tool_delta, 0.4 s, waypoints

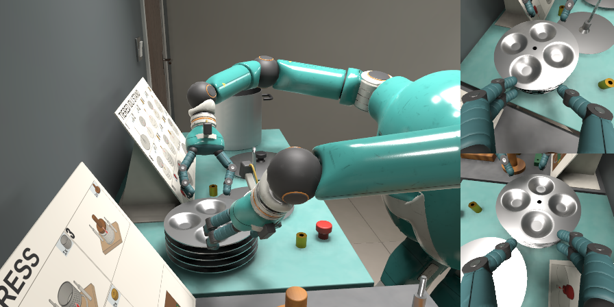R -56 387 780, 8 74 -67, -98 -8 -20, 64, tips 0 -42 146, 12 39 147, -12 39 147. L 3 386 594, -33 75 57, 92 11 38, 64, tips 0 41 145, 12 -40 146, -12 -40 146. Base. Camera 1356, -1 36 93, 100 2 0

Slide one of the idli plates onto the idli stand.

R494498515500500500501t500500500i500500500m500500500 L494503515500500500501t500500500i500500500m500500500 B500500500
